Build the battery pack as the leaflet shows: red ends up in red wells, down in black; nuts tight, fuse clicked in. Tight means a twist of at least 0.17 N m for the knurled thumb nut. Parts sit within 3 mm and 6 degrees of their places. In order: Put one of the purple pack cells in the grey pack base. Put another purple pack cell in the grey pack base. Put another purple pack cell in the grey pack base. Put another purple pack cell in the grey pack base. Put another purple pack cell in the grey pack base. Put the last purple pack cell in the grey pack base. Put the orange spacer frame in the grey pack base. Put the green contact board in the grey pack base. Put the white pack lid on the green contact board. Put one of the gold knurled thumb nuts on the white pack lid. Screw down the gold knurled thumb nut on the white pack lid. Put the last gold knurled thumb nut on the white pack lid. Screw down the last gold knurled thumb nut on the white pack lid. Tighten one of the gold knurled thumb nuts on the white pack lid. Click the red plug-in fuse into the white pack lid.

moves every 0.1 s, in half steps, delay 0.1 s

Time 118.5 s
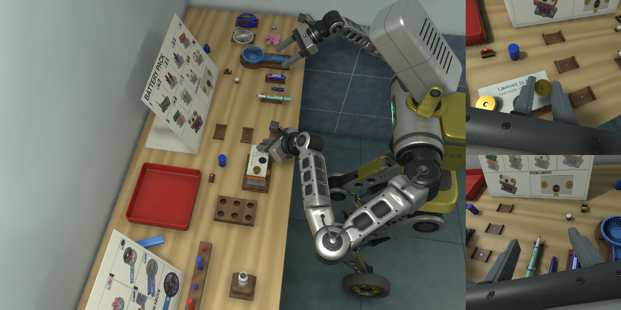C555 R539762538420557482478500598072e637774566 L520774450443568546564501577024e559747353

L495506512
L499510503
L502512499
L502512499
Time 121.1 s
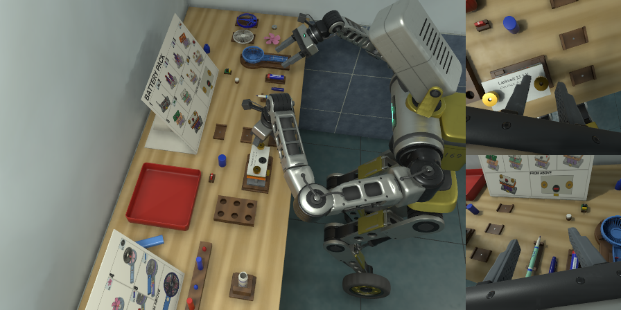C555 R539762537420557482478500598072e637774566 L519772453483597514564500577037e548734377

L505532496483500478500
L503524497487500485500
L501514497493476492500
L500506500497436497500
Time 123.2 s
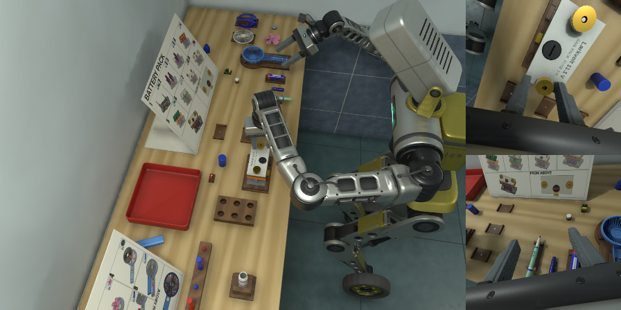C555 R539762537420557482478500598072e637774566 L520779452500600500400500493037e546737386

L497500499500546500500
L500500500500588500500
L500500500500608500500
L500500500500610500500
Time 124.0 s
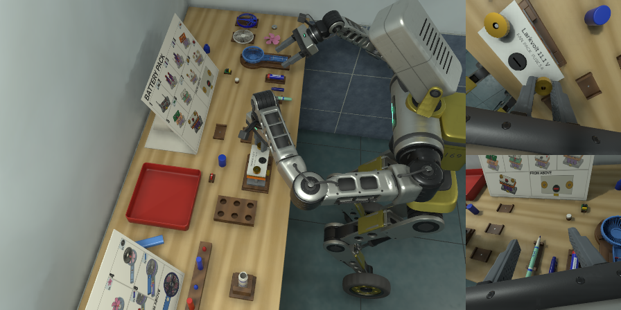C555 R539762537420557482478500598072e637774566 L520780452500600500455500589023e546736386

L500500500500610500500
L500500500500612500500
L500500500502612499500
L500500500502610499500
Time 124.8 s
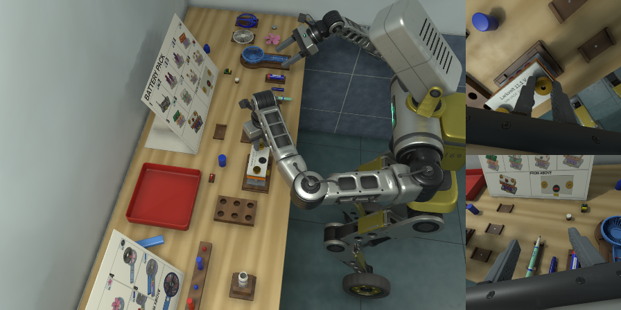C555 R539762537420557482478500598072e637774566 L520780452500600499593500537023e546735386

L500500500500610500500
L500500500500610500500
L500500500500610500500
L500500500500610500500
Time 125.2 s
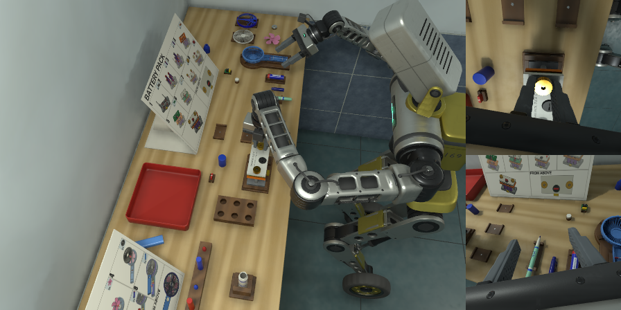C555 R539762538420557482478500598072e637774566 L520780452500600500590500456023e546735385

L500500500500612500500
L500500500500612500500
L500500500499610498500
L500500500499610498500
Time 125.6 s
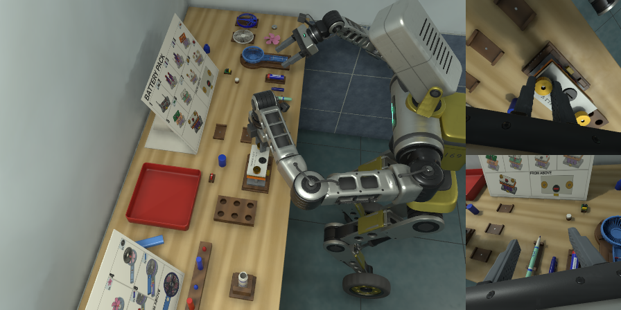C555 R539762538420557482478500598072e637774566 L520780452499600500528500404023e546735385

L500500500500612500500
L500500500500612500500
L500500500500610500500
L500500500500602500515
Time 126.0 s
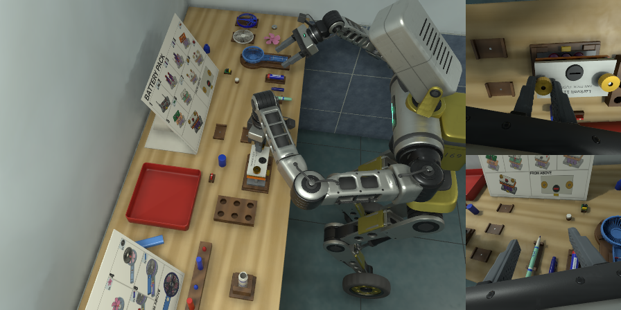C555 R539762538420557482478500598072e637774566 L520780452500600500448500415023e546735385

L500500500500568500509
L500500500500528500500
L500500500500508500500
hold
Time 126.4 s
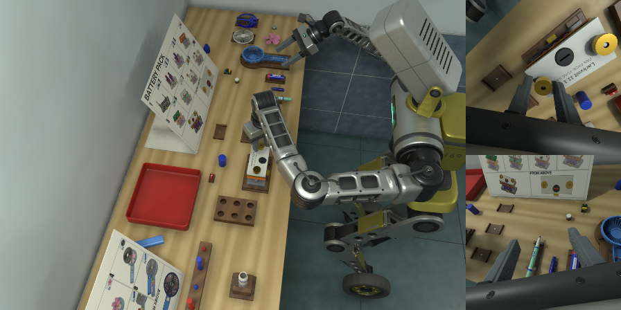C555 R539762537420557482478500598072e637774566 L520780452500600500413500451032e546735385

hold
hold
hold
L500500500500456500500
L500500500500412500500
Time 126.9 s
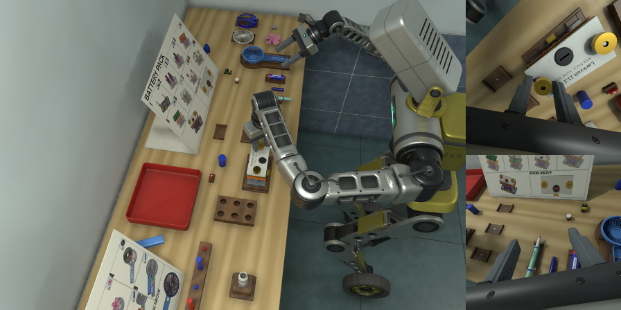C555 R539762538420557482478500598072e637774566 L520780452500600500414500449032e546735385

L500500500500396500500
L500500500500396500500
L500500500500396500500
L500500500500396500500
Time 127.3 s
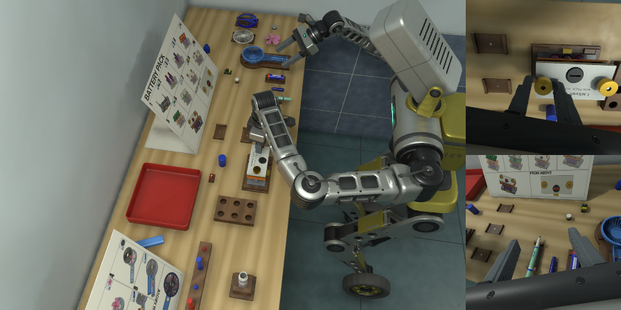C555 R539762538420557482478500598072e637774566 L520780452500600500465500406032e546735385

L500500500500396500500
L500500500500396500500
L500500500500396500500
L500500500500396500500
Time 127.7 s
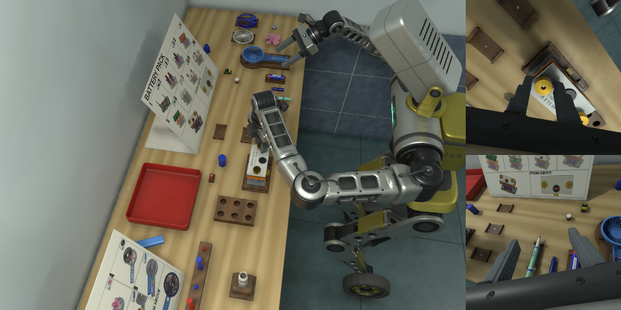C555 R539762538420557482478500598072e637774566 L520780452500600500550500413032e546735385

L500500500500396500500
L500500500500398500500
L500500500500398500500
L500500500500396500500
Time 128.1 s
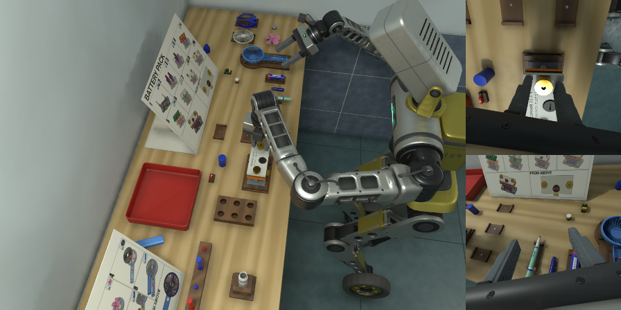C555 R539762538420557482478500598072e637774566 L520780452500600500596500473032e546735385

L500500500500396500500
L500500500500396500500
L500500500500396500500
L500500500500396500500
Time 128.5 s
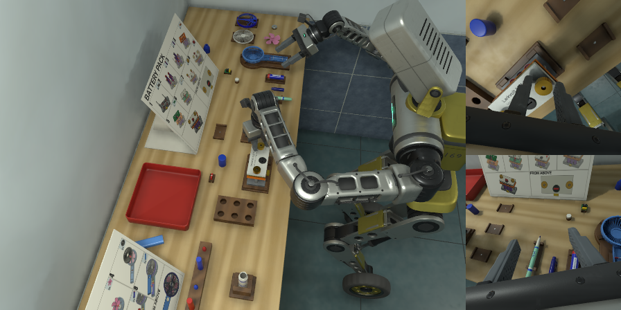C555 R539762538420557482478500598072e637774566 L520780452500600500587500549032e546736385

L500500500500396500500
L500500500500396500500
L499500498500396500500
L499500498500396500500
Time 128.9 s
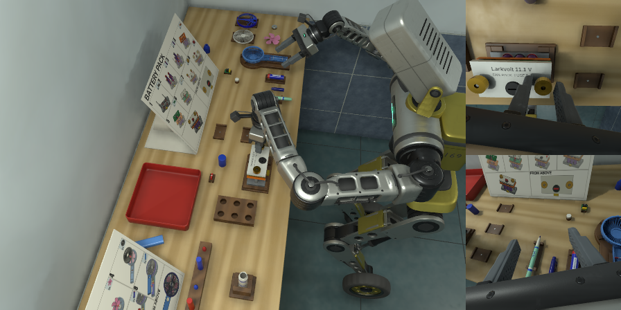C555 R539762538420557482478500598072e637774566 L520780452500600501528500596032e546736385

L500500500499396498500
L500500500499396498500
L500500500498396501500
L500500500498396501500
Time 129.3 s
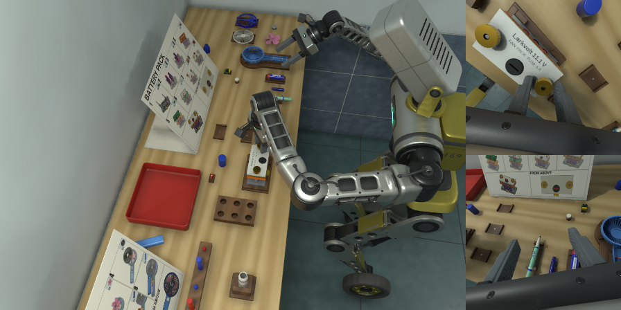C555 R539762538420557482478500598072e637774566 L520780452500600500452500588032e546737385

L501500502500396500500
L501500502500396500500
L502500499500396500500
L500500500500402500482
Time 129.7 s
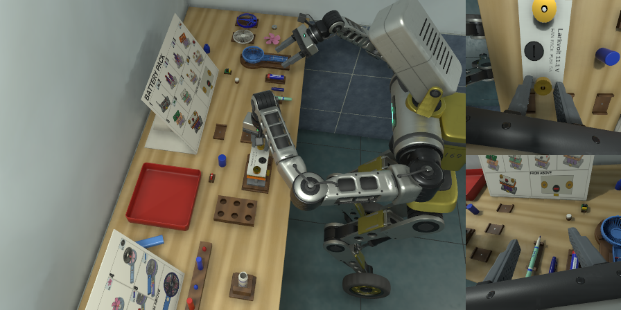C555 R539762537420557482478500598072e637774566 L520780452500600500404500528032e546737386

L500500500500436500500
L500500500500474500500
hold
hold
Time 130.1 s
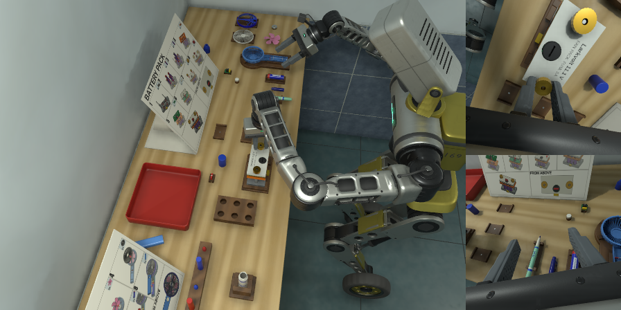C555 R539762538420557482478500598072e637774566 L520780452500600500401500489024e546737386

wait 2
L500500500500546500500
L500500500500592500500
L500500500500610500500
L500500500500610500500
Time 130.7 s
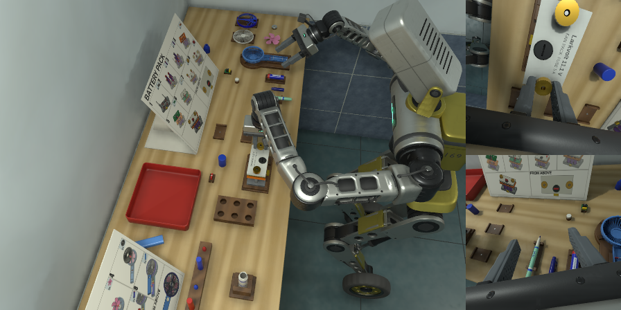C555 R539762538420557482478500598072e637774566 L520780452500600500403500523024e546737385

L500500500500610500500
L500500500500612500500
L500500500500612500500
L502500499500612500500
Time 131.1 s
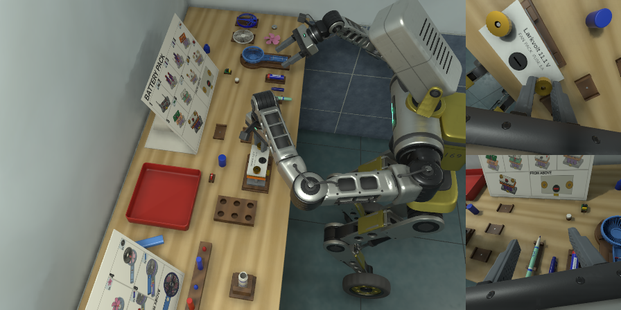C555 R539762538420557482478500598072e637774566 L520780452500600500451500587024e546736385

L502500499500612500500
L500500500500612500500
L500500500499610498500
L500500500500610500500
